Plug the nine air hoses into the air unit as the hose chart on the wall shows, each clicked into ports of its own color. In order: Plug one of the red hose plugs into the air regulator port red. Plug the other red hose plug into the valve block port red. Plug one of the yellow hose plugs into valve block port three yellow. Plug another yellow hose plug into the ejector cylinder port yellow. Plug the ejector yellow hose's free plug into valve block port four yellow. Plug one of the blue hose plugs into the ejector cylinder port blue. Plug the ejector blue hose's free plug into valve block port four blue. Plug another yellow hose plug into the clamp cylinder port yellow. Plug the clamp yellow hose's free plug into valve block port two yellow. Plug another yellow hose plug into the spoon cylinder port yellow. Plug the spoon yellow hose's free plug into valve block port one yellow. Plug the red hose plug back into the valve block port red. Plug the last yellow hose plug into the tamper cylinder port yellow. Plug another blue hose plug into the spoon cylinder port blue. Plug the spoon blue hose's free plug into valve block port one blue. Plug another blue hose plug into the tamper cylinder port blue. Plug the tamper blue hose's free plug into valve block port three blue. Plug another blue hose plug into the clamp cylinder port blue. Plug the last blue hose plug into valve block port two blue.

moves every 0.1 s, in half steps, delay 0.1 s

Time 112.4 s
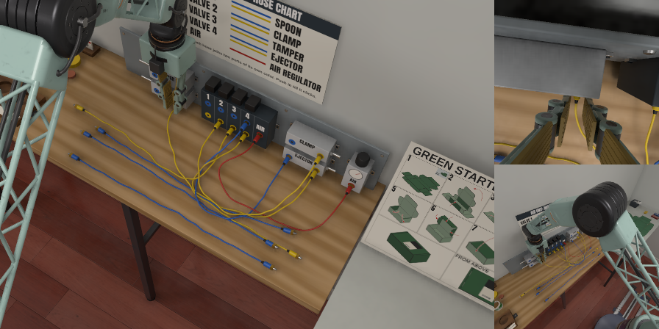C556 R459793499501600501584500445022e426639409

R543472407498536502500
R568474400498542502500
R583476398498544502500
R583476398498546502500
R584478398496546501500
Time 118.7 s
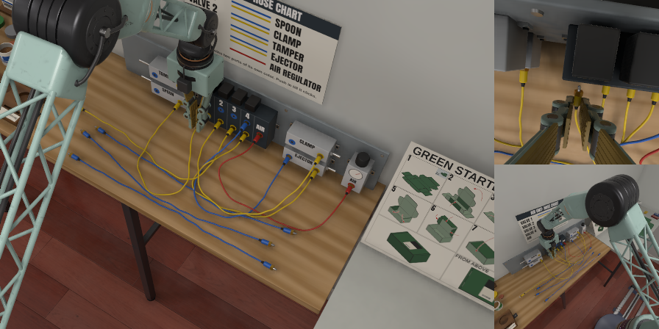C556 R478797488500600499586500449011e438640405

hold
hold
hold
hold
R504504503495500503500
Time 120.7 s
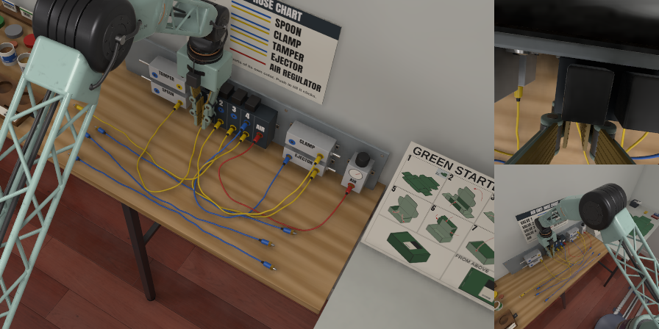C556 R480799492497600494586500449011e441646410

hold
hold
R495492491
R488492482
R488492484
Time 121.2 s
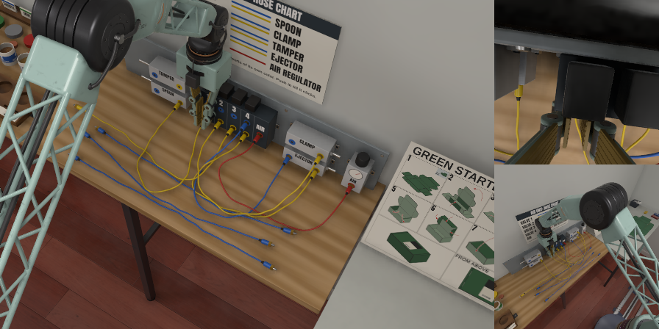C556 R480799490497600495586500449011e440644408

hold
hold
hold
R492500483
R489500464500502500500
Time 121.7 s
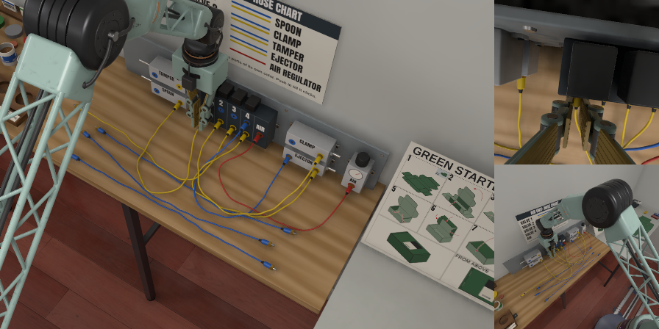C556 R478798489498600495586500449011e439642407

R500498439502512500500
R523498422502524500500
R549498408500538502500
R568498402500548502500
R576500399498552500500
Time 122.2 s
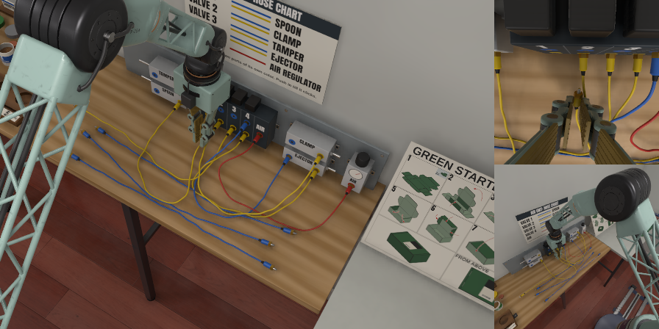C556 R484798470497600498573501432011e444633394

R576500399498552500500
R574500399496552497500
R575500397496552497500
R573500395496554497500
R573504391494554499500
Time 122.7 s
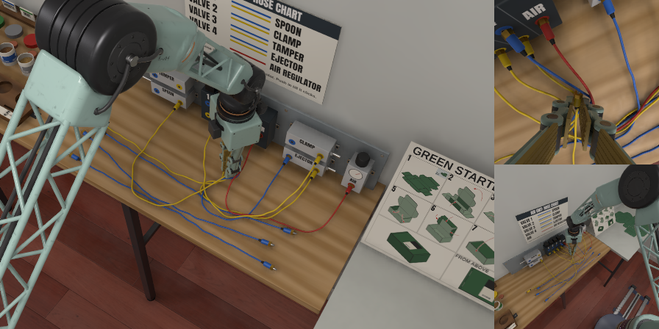C556 R504797445497600502534503406011e456627379

R575506391494554499500
R577502393494554497500
R577500397497552495500
R574500399497552495500
R574502399496552497500
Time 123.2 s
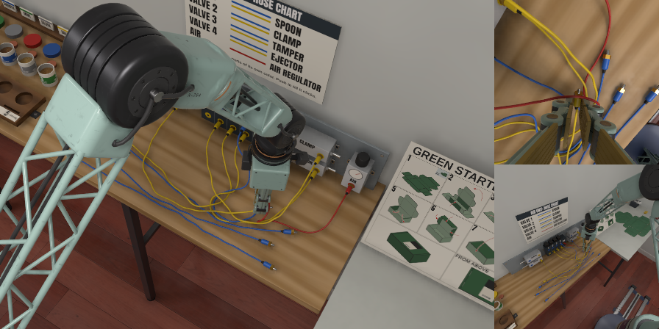C556 R524798417498600502485502401011e467625363

R572504403494552497500
R560520415494546497500
R545536439496536497500
R522544471495522495500
R509538491497512495500
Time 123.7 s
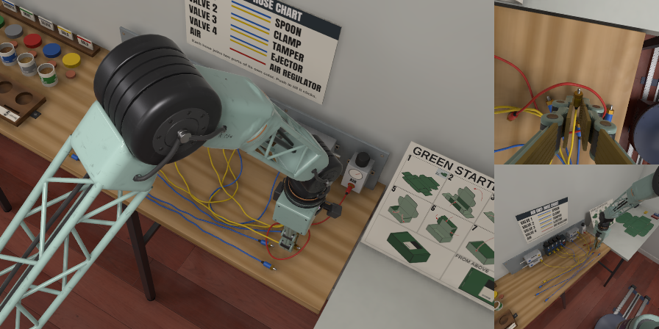C556 R539803396498600502448500415011e478628355

R500522502
hold
hold
R500504502500500500511
hold
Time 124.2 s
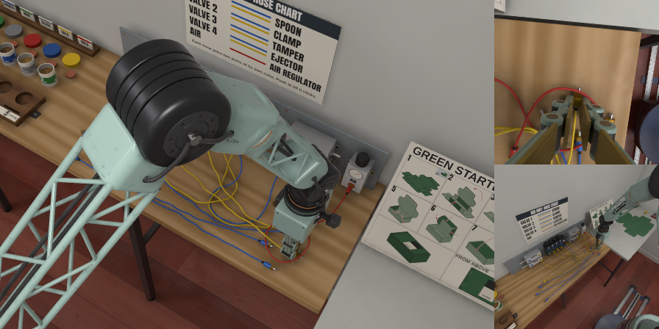C556 R540807396500600500445500417011e478629356

hold
hold
hold
hold
hold
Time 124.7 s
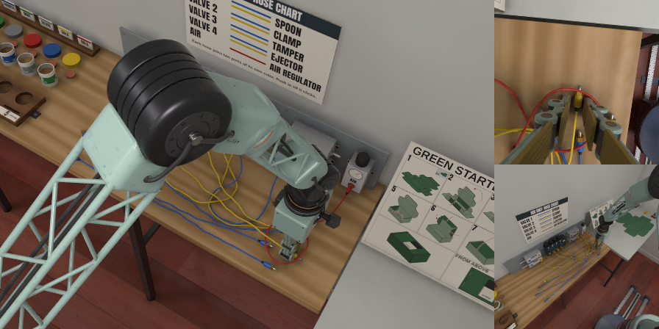C556 R540807396500600500445500416022e478629356

hold
hold
hold
hold
hold
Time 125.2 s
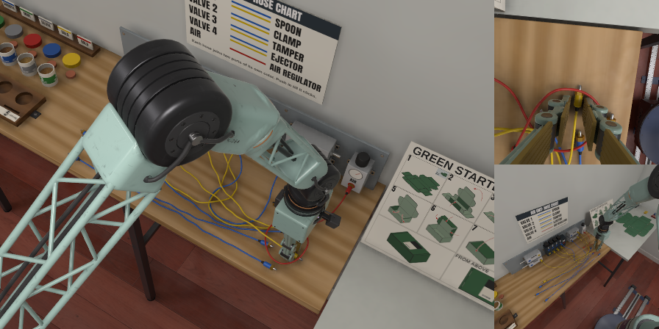C556 R540807396500600500445500416022e478629356

hold
hold
hold
hold
hold
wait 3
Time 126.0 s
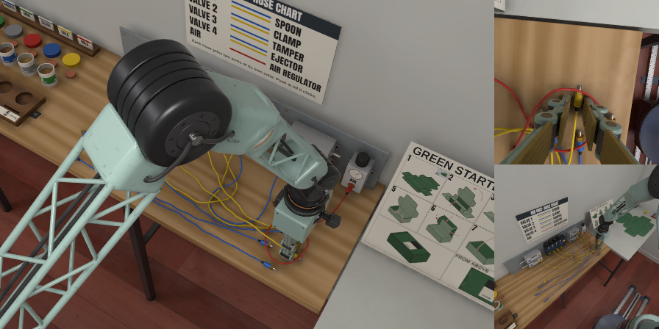C556 R540807396500600500445500416022e478629356

hold
hold
hold
hold
hold
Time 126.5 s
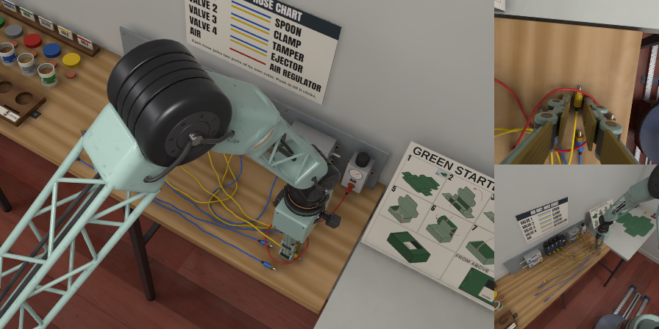C556 R540807396500600500445500416022e478629356

hold
hold
hold
hold
hold
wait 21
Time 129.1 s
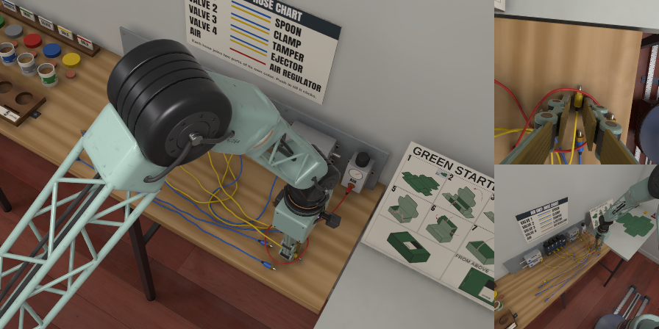C556 R540807396500600500445500416022e478629356

hold
hold
hold
hold
hold
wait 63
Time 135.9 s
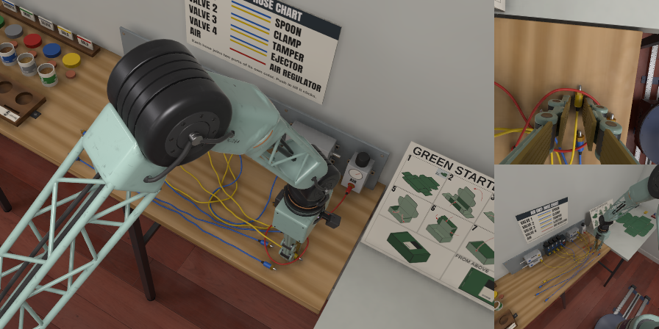C556 R540807396500600500445500416022e478629356

hold
hold
hold
hold
R501498496505496509500
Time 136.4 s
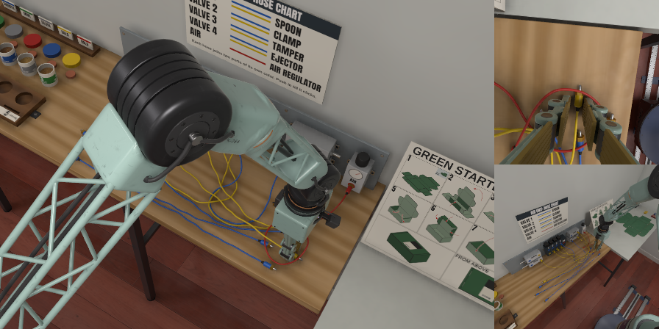C556 R540807396500600500445500416022e478629356

R503498492508494515478
R505500495508496513500
R502500500
hold
hold
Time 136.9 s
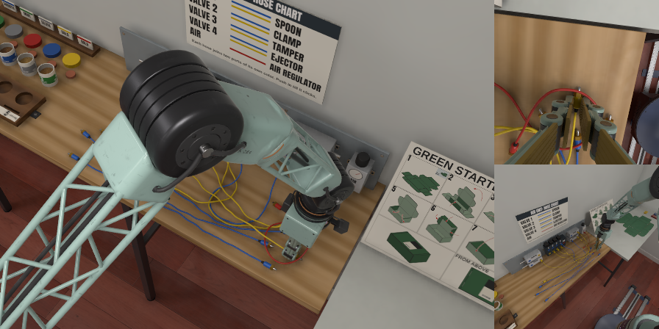C556 R540807395493600504447500415011e482631353

hold
R485492510
R469482520500498500500
R461460533498486498500
R462446545498472498500
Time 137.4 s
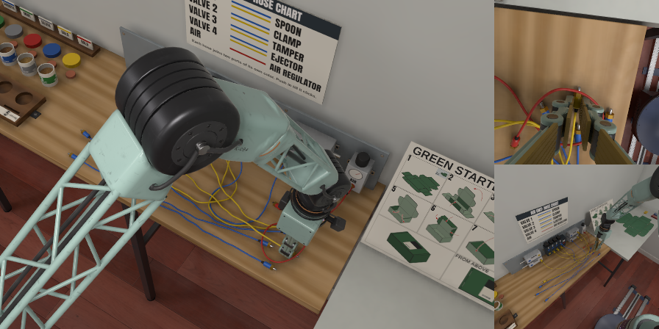C556 R536804398493600505449500414011e477627355

R448450572498460500500
R435464594498452500500
R423472605498448500500
R421472604500448500500
R423472607502448500500
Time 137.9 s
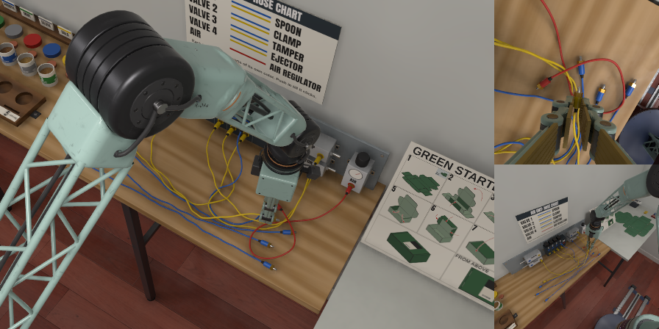C556 R520793419495600499487499401011e461623367

R425472607502448500500
R423472605504448501500
R423470605504448501500
R423472605504450501500
R423474605504450501500
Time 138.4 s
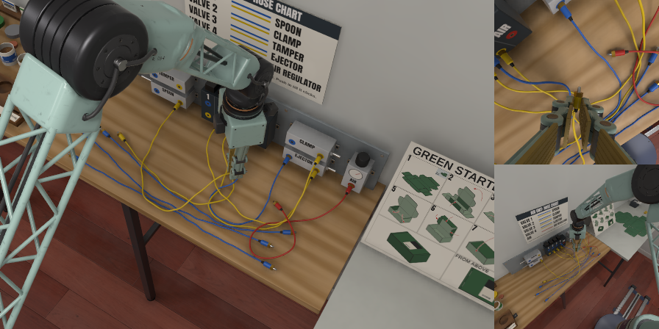C556 R500785447497600498534499406011e447623380

R423484605504448501500
R423496605504448501500
R427524605506448501500
R434550596506450501500
R461566581506458501500
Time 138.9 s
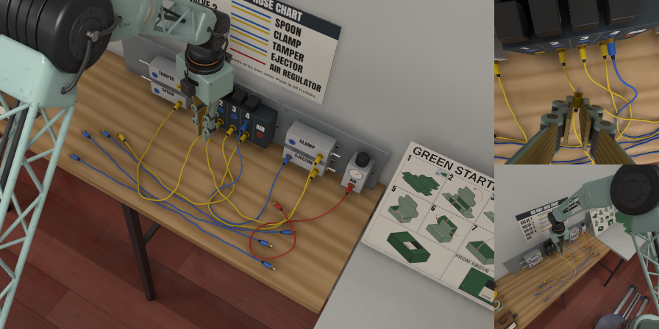C556 R479785474500600497574499432011e436630396

R487564563506468501500
R510546548506480501500
R517526535506492501500
R514508518
R507504505
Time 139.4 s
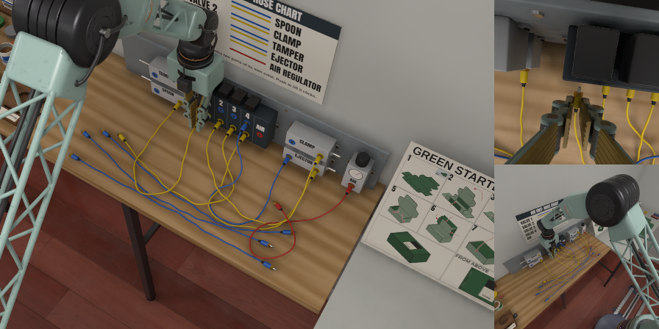C556 R478797488499600499586500449011e438640405

hold
hold
hold
hold
hold
R502500500
